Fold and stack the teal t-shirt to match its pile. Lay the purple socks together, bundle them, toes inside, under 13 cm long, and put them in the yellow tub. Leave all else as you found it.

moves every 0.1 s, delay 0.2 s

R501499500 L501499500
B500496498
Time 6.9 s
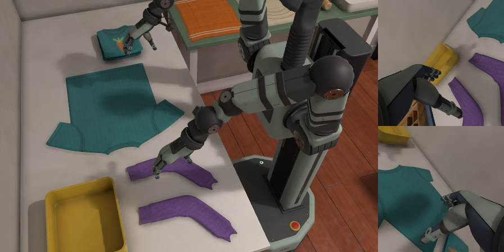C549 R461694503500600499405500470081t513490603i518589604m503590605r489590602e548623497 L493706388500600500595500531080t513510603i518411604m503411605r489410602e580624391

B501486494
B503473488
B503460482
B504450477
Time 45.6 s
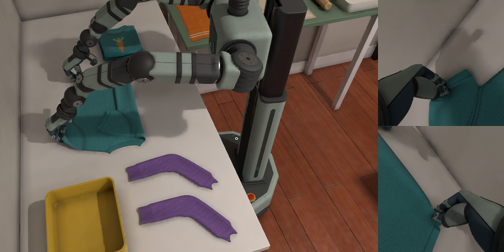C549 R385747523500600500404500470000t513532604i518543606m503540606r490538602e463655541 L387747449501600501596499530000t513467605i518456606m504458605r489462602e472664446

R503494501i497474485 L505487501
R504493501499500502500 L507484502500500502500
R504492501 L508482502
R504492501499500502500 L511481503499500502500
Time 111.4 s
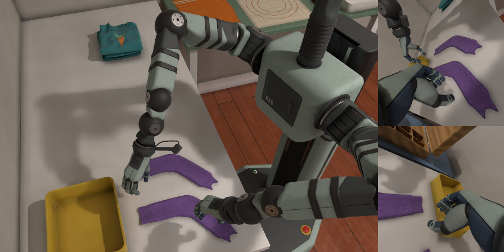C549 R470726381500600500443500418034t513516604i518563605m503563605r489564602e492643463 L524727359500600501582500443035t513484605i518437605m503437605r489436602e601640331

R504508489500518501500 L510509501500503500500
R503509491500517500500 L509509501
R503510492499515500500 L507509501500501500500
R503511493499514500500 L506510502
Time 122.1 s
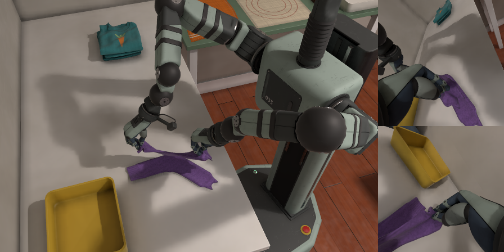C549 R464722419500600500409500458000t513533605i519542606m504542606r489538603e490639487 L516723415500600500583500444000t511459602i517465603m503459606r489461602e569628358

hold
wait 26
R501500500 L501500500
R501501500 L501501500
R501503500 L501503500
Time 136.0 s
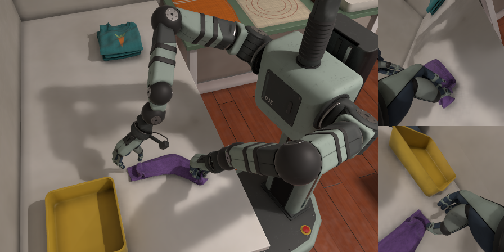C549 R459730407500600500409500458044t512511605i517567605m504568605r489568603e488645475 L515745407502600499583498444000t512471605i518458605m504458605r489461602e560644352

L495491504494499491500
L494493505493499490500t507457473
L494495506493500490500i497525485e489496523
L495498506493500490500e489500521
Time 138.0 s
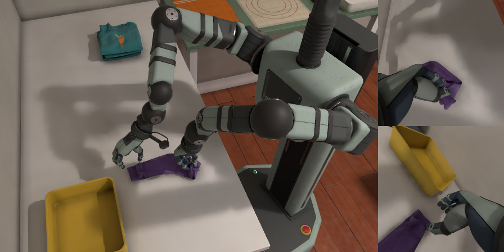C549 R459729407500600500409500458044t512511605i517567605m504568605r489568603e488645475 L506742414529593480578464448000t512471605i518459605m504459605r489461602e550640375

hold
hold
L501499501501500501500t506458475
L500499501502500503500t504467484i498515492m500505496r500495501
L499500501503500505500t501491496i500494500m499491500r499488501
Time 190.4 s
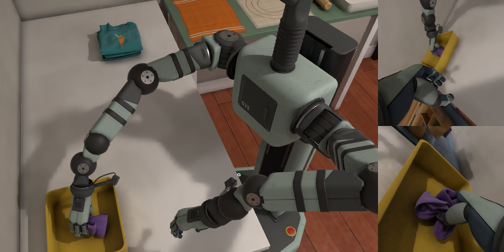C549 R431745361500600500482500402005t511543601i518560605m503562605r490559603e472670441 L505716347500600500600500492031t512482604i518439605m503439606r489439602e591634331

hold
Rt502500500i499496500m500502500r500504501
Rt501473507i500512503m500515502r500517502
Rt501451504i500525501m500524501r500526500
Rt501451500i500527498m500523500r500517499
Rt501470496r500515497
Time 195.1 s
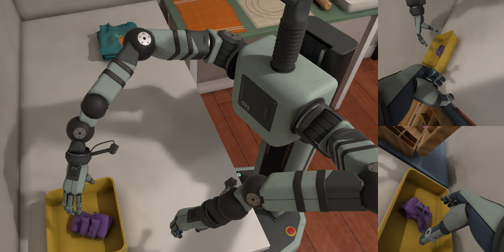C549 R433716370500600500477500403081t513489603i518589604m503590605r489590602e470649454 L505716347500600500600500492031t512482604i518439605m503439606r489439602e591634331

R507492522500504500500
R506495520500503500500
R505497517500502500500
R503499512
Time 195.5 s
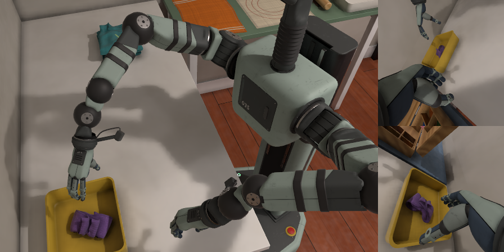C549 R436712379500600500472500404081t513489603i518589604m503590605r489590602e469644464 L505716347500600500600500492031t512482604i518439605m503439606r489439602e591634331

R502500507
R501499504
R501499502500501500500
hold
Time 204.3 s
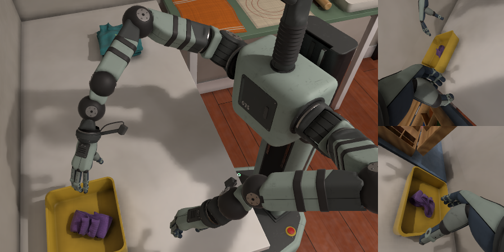C549 R437712383500600500469500405081t513489603i518589604m503590605r489590602e468642470 L505716347500600500600500492031t512482604i518439605m503439606r489439602e591634331

B502499456
B503499445
B503498442
B502498448
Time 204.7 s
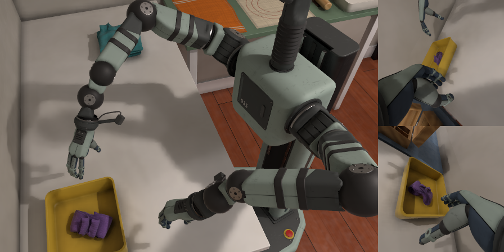C549 R429712401500600500458500409081t513489603i518589604m503590605r489590602e471642483 L493716356500600500598500480031t512482604i518439605m503439606r489439602e576634330

B501499460
B501500478
hold
hold
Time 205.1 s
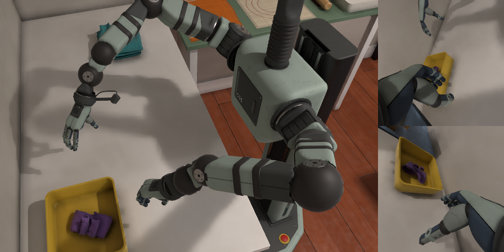C549 R424712420500600499448500415081t513489603i518589604m503590605r489590602e475642495 L482716368500600500595500469031t512482604i518439605m503439606r489439602e562634331

hold
hold
hold
R502499503 L499499501t500503500i500498501m500498500r500497500
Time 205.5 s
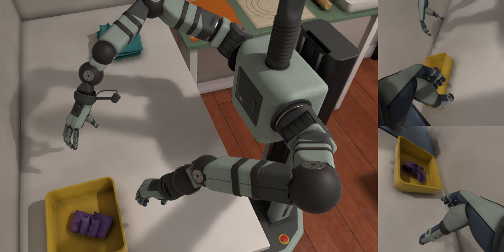C549 R424712419500600500448500415081t513489603i518589604m503590605r489590602e475642496 L482716367500600500595500469031t512482604i518439605m503439606r489439602e561634331

R504499504500501500500 L496499500500499500500t500506500i500495501m500494500r500494500
R506498506500502500500 L491499499t500509500i500492500m500491500r500491500
R508498509500503500500 L486499498501498499500t500509500i500492500m500492500r500492500
R511498514500505500500 L480499498501497499500
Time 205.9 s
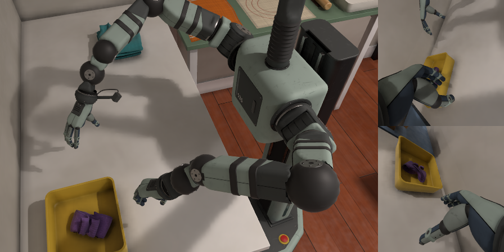C549 R425712421500600500446500416081t513489603i518589604m503590605r489590602e476642498 L479716367500600500595500469041t512488605i518434606m503433606r489433602e559634332

R514497517500506500500 L476500498501497499500
R516497520500507500500 L473500497502496499500
R517497521500507500500 L471500496502496499500
R518497522500507500500 L470500495502496499500
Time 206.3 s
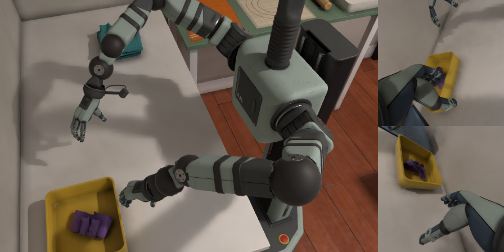C549 R430711428500600500439499421081t513489603i518589604m503590605r489590602e478639506 L469717365502600502597499474052t512493605i518428606m503428606r489428602e551634336

R519496522500508500500 L470500496502496499500
R519496522500508499500 L471500496502495499500
R519496522500508499500 L472500496502495499500
R519496522500507500500 L473501496502495500500
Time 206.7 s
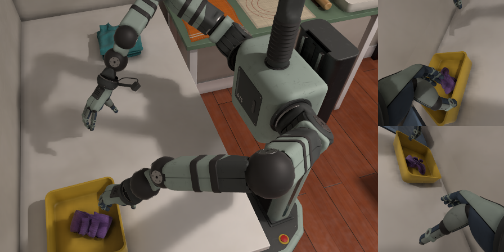C549 R438709438500600499430499428081t513489603i518589604m503590605r489590602e483637516 L455717363504600505598497480052t512494605i518428606m503428606r489428602e540637341

R519497522501507500500 L474502496502496500500
R519497522501508500500e509502518 L475504496503496499500
R518496521500508500500 L476507496504496498500
R516496519500507500500 L479511497504496498500
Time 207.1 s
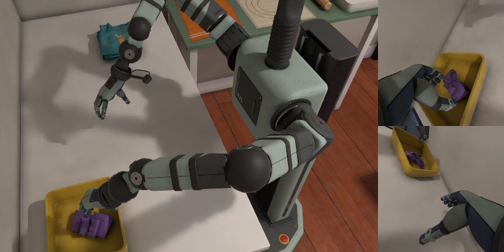C549 R446708447500600500422499437081t513489603i518589604m503590605r489590602e488637525 L443718361505599509599496487052t512494605i518428606m503428606r489428602e531642346

R515497517501506499500 L482513498503497498500
R513498514500504499500 L486513498503498499500
R510498510500503500500 L490511498503498499500
R507498507501503500500 L495507498
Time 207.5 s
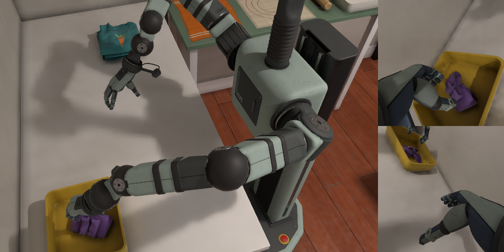C549 R452707455500600499417500444081t513489603i518589604m503590605r489590602e492638531 L435724360508599515599494491052t512494605i518428606m503428606r489428602e523650350

R505498504 L497503499
L500501499
hold
hold
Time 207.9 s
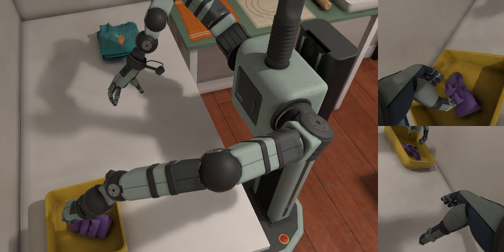C549 R453707457500600500416500446081t513489603i518589604m503590605r489590602e494638533 L433726360508598516599493492052t512494605i518428606m503428606r489428602e521653352

hold
hold
L502499499
R502499499
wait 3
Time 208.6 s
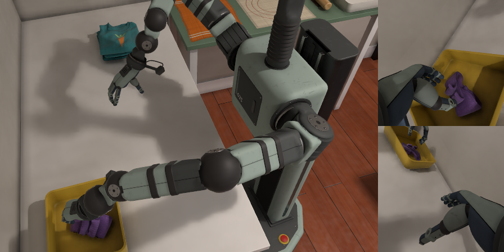C549 R453707457500600500416500446081t513489603i518589604m503590605r489590602e494638533 L433726360508598516599493492052t512494605i518428606m503428606r489428602e521653351

L501501500
L501502500
L501505501
L501507502
L501510503
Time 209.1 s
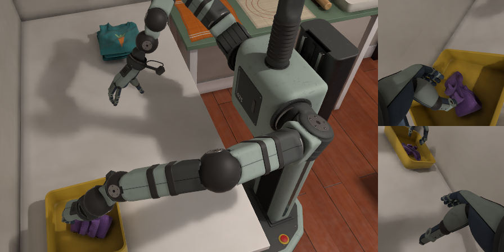C549 R453707457500600500416500446081t513489603i518589604m503590605r489590602e494637533 L433727360508598516599493492052t512494605i518428606m503428606r489428602e521654352

L500511503
L500512502
L501512501
L502512500
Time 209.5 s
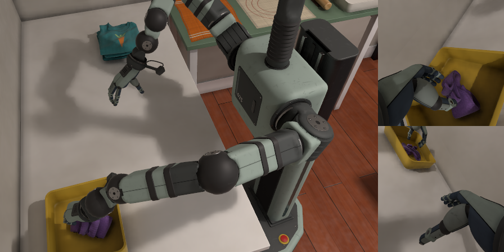C549 R453707457500600500416500446081t513489603i518589604m503590605r489590602e494637533 L432731361508598516599493492052t512494605i518428606m503428606r489428602e520656352

L502510499
L501509500
L501507500
L501504500
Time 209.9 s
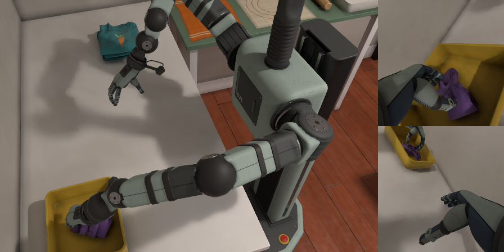C549 R453707457500600500416500446081t513489603i518589604m503590605r489590602e494637533 L432736361508598516599493492052t512494605i518428606m503428606r489428602e519659352

L502502500
L502501500
hold
hold
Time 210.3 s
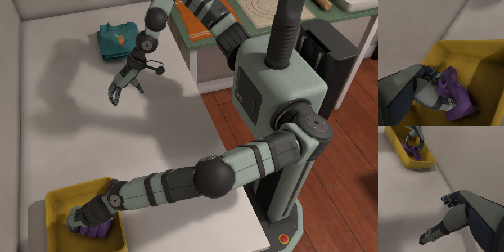C549 R453707457500600500416500446081t513489603i518589604m503590605r489590602e494637533 L432739361508598516599493492052t512494605i518428606m503428606r489428602e519660352

hold
L502499500t500496500i500502500m500504500r500503500
L503499500t500494500i500503500m500505500r500505500
Li500503500m500505500r500505500
L503499500t500495500i500504500m500505500r500505500
L503499500t500496500i500504500m500506500r500505500
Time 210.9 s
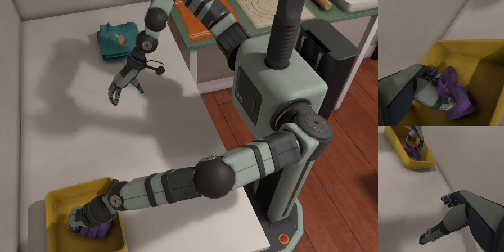C549 R453707457500600500416500446081t513489603i518589604m503590605r489590602e494637533 L433739361508598516599493492045t512490605i518430606m503432606r489432602e519660352

L503499499t500496500i500505500m500506500r500505500
L503499499t500496500i500506500m500506500r500505500
L503499500t500496500i500506500m500506500r500506500
L503499500t500496500i500507500m500506500r500506500
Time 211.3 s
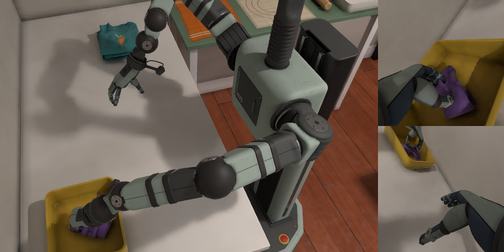C549 R453707457500600500416500446081t513489603i518589604m503590605r489590602e494637533 L433739361508598516599493492034t512485605i518436606m503439606r489438602e520660351

L503499499t500496500i500507500m500506500r500506500
L503499499t500495500i500507500m500506500r500506500
L503499500t500495500i500507500m500506500r500506500
L503499500t500495500i500507500m500506500r500506500
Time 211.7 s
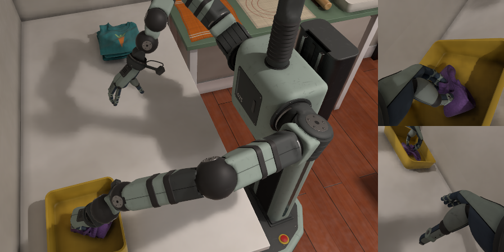C549 R453707457500600500416500446081t513489603i518589604m503590605r489590602e494637533 L434739361508598516599493492024t513481605i518443606m503446606r489444602e520659351

L503500500t500495500i500507500m500506500r500506500
L503500500t500495499i500508499m500506499r500506500
L504499500t500494500i500508499m500507499r500506500
Lt500495500i500507499m500506500r500506499
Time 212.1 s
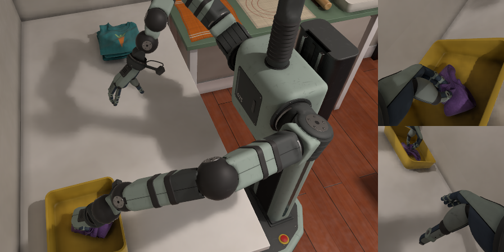C549 R453707457500600500416500446081t513489603i518589604m503590605r489590602e494637533 L435739361508598516599493492010t513475605i518451606m503453606r489452603e520659350

L503499500t500495500i500506498m500506500r500506499
Lt500492499r500505500
Lt501487496i499506498m501504497
Lt503471488i498515493m501509494
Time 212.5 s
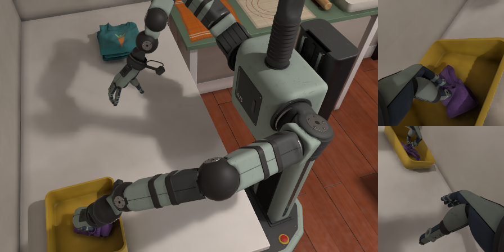C549 R453707457500600500416500446081t513489603i518589604m503590605r489590602e494637533 L435739361508598516599493492003t512474606i518458605m503458607r489459602e521658350

Lt506459476i497524487m502514491
Lt507457473i497526485m502515491
hold
hold
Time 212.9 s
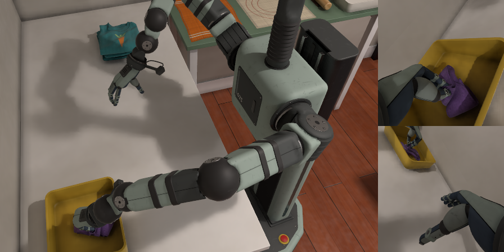C549 R453707457500600500416500446081t513489603i518589604m503590605r489590602e494637533 L435739361508598516599493492000t512471605i517458606m502459606r489462602e521658350

Lm502514492
hold
Li496527484
L502499500500499499500t506459473m502514491
L503498500499499498500e499503501
L504497501498499498500e499502501
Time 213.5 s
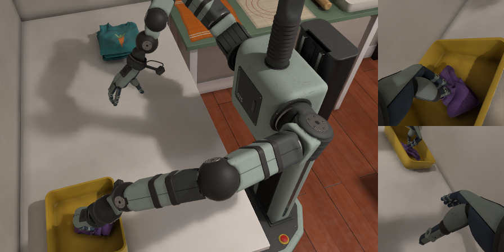C549 R453707457500600500416500446081t513489603i518589604m503590605r489590602e494637533 L436739361509598516599493492000t513469605i518458606m503461606r489462602e521658350

L505497501498498498500e498497504
L505496502498498497500
L506496502497497497500
L506497502497497497500
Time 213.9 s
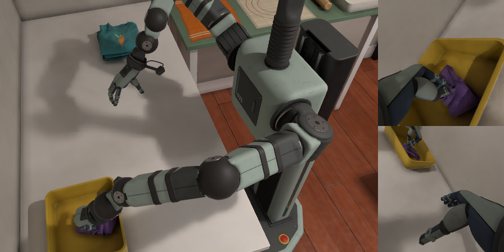C549 R453707457500600500416500446081t513489603i518589604m503590605r489590602e494638533 L437738361512598514599489495000t513469605i518458606m503461606r489462602e521657351

L507498502497498496500
R501500499 L507499502497498496500
L507500502497497496500
L507500502498497496500
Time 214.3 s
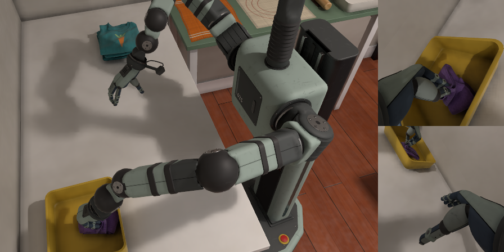C549 R453707457500600500416500446081t513489603i518589604m503590605r489590602e494638533 L439737362516598510599484499000t513469605i518458606m503461606r489462602e520654352

L507500502498498497500
L507500502498498497500
L506500501499498497500
L504500501499499498500
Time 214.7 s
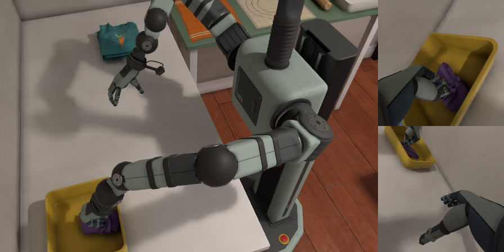C549 R453707457500600500416500446081t513489603i518589604m503590605r489590602e494638532 L442737363521597507598479504000t513469605i518458605m503461606r489462602e520653354

L504500500
L503500500499499499500
L502499500
hold
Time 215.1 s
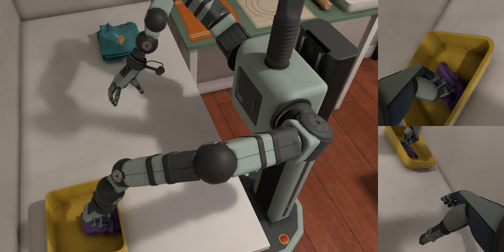C549 R453707457500600500416500446081t513489603i518589604m503590605r489590602e494638532 L443737363523597506597476505000t513469605i518458605m503461606r489462602e519652356

hold
L502500500500500499500
L502500500500499497500
L503501500500498495500
L504501500500498492500
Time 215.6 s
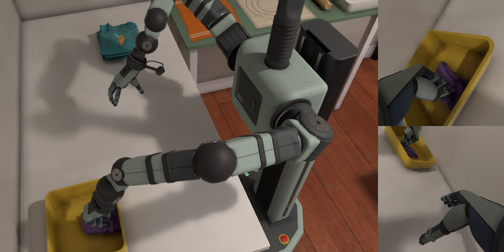C549 R453707457500600500416500446081t513489603i518589604m503590605r489590602e494638532 L443737363525597506597475506000t513469605i518458605m503461606r489462602e519652356

L505501500499497491500
L505501501499497491500
L505501501499497491500
L505501500499497492500
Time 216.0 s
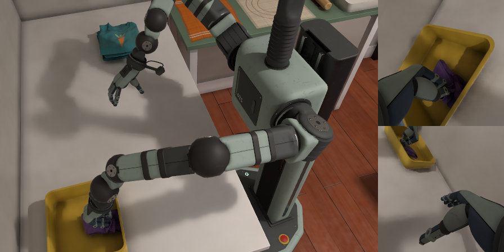C549 R453707457500600500416500446081t513489603i518589604m503590605r489590602e494638532 L445738363536593507593463510000t513469605i518458605m503461606r489462602e515654363

L504500501500498494500
L503500501500499496500
hold
hold
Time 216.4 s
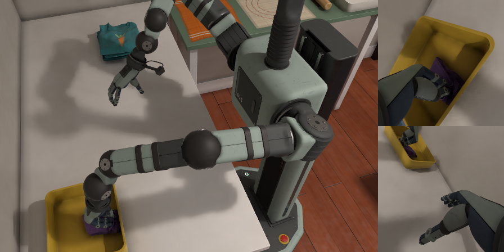C549 R453707457500600500416500446081t513489603i518589604m503590605r489590602e494638532 L446738364545589507588455514000t513469605i518458605m503461606r489462602e512657368

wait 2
Lt506462477i496523487m502511493r500498500
Lt503479490i498507496m500499497r499490501
L501499499500500501500t501501499i499491500m500487501r499484500
L500498499500500502500t500510500i500485500m501486500r499484500
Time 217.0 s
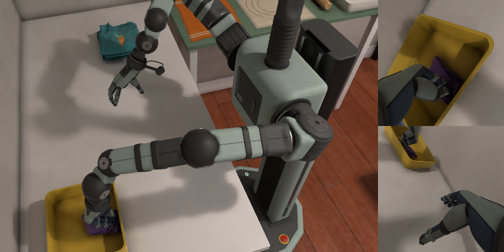C549 R453707457500600500416500446081t513489603i518589604m503590605r489590602e494638532 L446738364546588507587453514000t512469604i518457606m503460605r489459603e512657369

L500498499499499503500t501514501i500486499m501484500r501490499
L500498499499499504500t500511501r501494500
L500497499500500503500t500504500i500497500m500496500r501497500
L499497499500500503500i500501500
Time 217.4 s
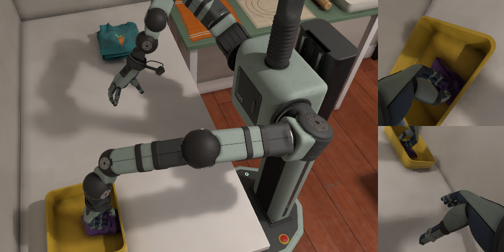C549 R453707457500600500416500446081t513489603i518589604m503590605r489590602e494638532 L446738364543590507589456515021t513478604i518443605m503444605r489444602e512657368

L499496500499500504500t500499500
L499495499499500504500
L500493499499500504500
L500493500500501505500
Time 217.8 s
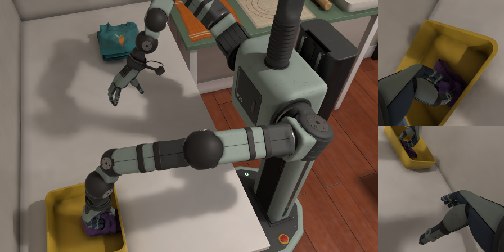C549 R453707457500600500416500446081t513489603i518589604m503590605r489590602e494638532 L444737364539592506591461515024t513479604i518442605m503442605r489442602e514655366

L499491500500502506500
L500490499499502506500
L500489499499502506500
L500487500499503506500
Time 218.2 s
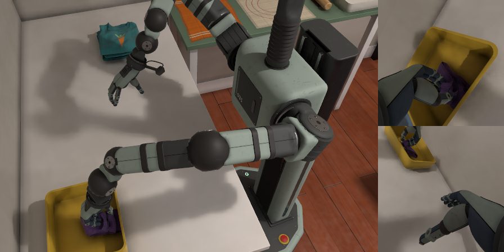C549 R453707457500600500416500446081t513489603i518589604m503590605r489590602e494638532 L443734363532595505594468514024t513479604i518442605m503442605r489442602e516651363

L500488500499503506500
L500489500500503506500
L499491500500506506500
L497492500500509507500
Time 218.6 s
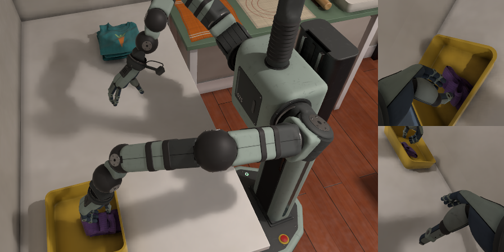C549 R453707457500600500416500446081t513489603i518589604m503590605r489590602e494638532 L442729363523597502597477511024t513479604i518442605m503442605r489442602e519647360

L496493500501510507500
L495493500501510508500e505504488
L493494499500511508500
L492496499500511507500
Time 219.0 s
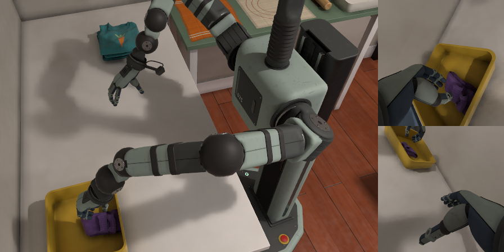C549 R453707457500600500416500446081t513489603i518589604m503590605r489590602e494638532 L439725364512599500599488496024t513479604i518442605m503442605r489442602e523645354

L492496500501509506500
L493497500501507505500
L496498499500505504500
L498499499500504503500
